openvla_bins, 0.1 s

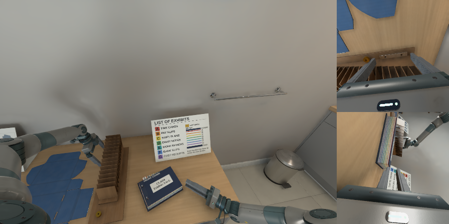R 112 409 766, -84 -28 46, -4 -82 -57, 24. L -454 303 925, 24 76 61, -18 -58 79, 128. Base. Camera 853, 0 -81 -59

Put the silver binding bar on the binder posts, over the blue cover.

118 129 116 127 134 130 48 128 128 128 128 128 128 255 128 128 128
